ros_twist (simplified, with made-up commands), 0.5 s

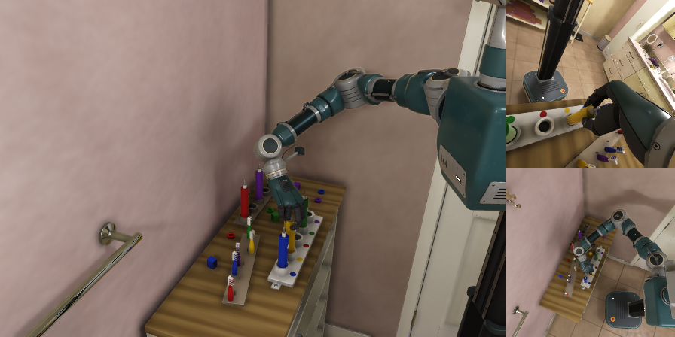R 402 -232 1000, -2 0 -100, -54 84 1, 19, tips 15 29 124, 23 62 126, 6 63 125, -10 43 56, -22 42 51. Base. Camera 489 792 1703, 2 -89 -46, -100 -3 1

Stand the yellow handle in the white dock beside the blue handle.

twist: {linear: {x: 0.001, y: 0.000, z: -0.017}, angular: {x: 0.00, y: 0.00, z: 0.00}}
gripper: {position: 0.004}
thumb: {thumb_x: 0.000, thumb_y: 0.000, thumb_z: 0.000}
index: {index_x: 0.000, index_y: 0.000, index_z: 0.000}
middle: {middle_x: 0.000, middle_y: 0.000, middle_z: 0.000}
ring: {ring_x: 0.000, ring_y: 0.000, ring_z: 0.000}
little: {little_x: 0.000, little_y: 0.000, little_z: 0.000}
cmd_vel: {linear: {x: 0.000, y: 0.000}, angular: {z: 0.000}}
